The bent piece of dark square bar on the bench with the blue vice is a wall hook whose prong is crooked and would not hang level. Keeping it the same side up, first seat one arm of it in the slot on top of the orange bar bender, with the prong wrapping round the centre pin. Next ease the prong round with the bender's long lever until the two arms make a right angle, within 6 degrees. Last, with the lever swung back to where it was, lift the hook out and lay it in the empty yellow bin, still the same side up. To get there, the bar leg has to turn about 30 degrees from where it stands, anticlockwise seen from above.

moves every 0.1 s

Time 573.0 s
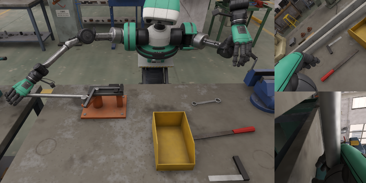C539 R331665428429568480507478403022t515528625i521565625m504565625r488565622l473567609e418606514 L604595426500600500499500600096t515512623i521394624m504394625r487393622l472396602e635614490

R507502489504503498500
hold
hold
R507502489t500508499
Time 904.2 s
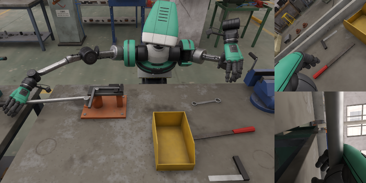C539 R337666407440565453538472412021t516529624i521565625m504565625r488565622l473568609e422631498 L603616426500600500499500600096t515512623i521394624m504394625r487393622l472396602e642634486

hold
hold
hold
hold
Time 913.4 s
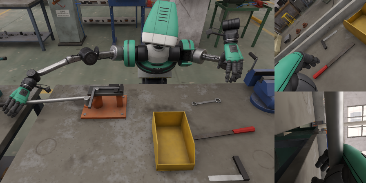C539 R338666407440565453539472412021t516529624i521565625m504565625r488565622l473568609e422632498 L603616426500600500499500600096t515512623i521394624m504394625r487393622l472396602e642634486

hold
Rt500509499
hold
hold
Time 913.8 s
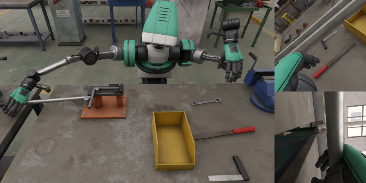C539 R338666407441565453539472412021t516529624i521565625m504565625r488565622l473568609e422632498 L603616426500600500499500600096t515512623i521394624m504394625r487393622l472396602e642634486

hold
R511498480
Rt500510499
hold
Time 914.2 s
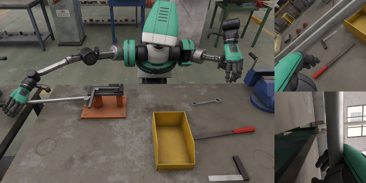C539 R338666407441565453539472412022t516528625i521565625m504565625r488565622l473568609e422632498 L603616426500600500499500600096t515512623i521394624m504394625r487393622l472396602e642634486

hold
hold
Rt500512498
hold
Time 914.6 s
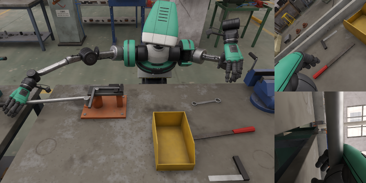C539 R338666407440565453539472412022t516528625i521565625m504565625r488565622l473568609e422632498 L603616426500600500499500600096t515512623i521394624m504394625r487393622l472396602e642634486

hold
hold
hold
Rt500511499
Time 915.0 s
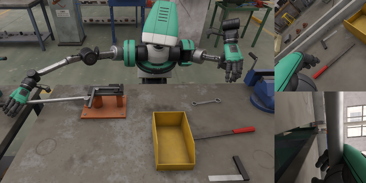C539 R338666407440565453539472412021t516529624i521565625m504565625r488565622l473568609e422632498 L603616426500600500499500600096t515512623i521394624m504394625r487393622l472396602e642634486

hold
hold
hold
Rt501512498
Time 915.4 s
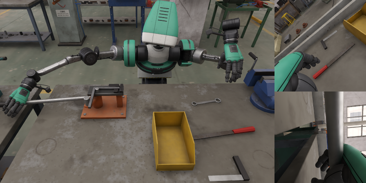C539 R338666407440565453539472412022t516528625i521565625m504565625r488565622l473568609e422632498 L603616426500600500499500600096t515512623i521394624m504394625r487393622l472396602e642634486

hold
hold
hold
Rt500511498
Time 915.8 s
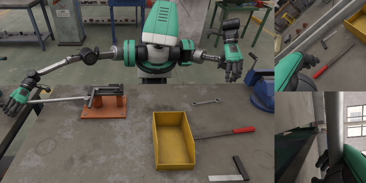C539 R338666407440565453539472412021t516529625i521565625m504565625r488565622l473568609e422632498 L603616426500600500499500600096t515512623i521394624m504394625r487393622l472396602e642634486

hold
hold
hold
hold
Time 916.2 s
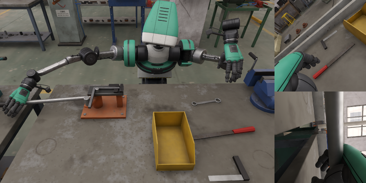C539 R338666407440565453539472412020t516530624i521565625m504565625r488565622l473568609e422632498 L603616426500600500499500600096t515512623i521394624m504394625r487393622l472396602e642634486

Rt500509499
hold
hold
hold
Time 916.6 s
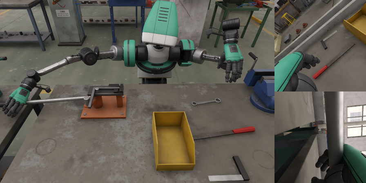C539 R338666407440565453539472412021t516529624i521565625m504565625r488565622l473568609e422632498 L603616426500600500499500600096t515512623i521394624m504394625r487393622l472396602e642634486

hold
R511498480
hold
hold
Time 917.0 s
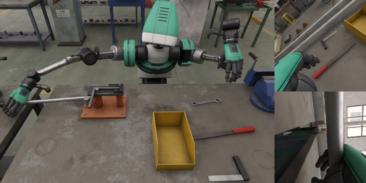C539 R338666407440565453539472412021t516529624i521565625m504565625r488565622l473568609e422632498 L603616426500600500499500600096t515512623i521394624m504394625r487393622l472396602e642634486

hold
hold
Rt500509499
hold
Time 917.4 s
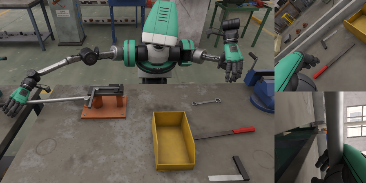C539 R338666407440565453539472412021t516529625i521565625m504565625r488565622l473568609e422632498 L603616426500600500499500600096t515512623i521394624m504394625r487393622l472396602e642634486

hold
hold
hold
R511498480
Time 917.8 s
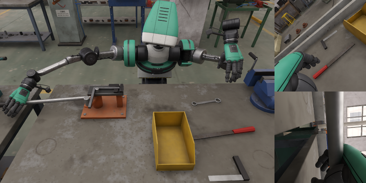C539 R338666407440565453539472412022t516528625i521565625m504565625r488565622l473568609e422632498 L603616426500600500499500600096t515512623i521394624m504394625r487393622l472396602e642634486

hold
hold
hold
hold
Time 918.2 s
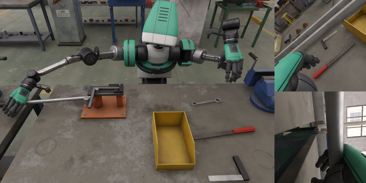C539 R338666407440565452539472412022t516528625i521565625m504565625r488565622l473568609e422632498 L603616426500600500499500600096t515512623i521394624m504394625r487393622l472396602e642634486

Rt500510498
hold
hold
R511498480
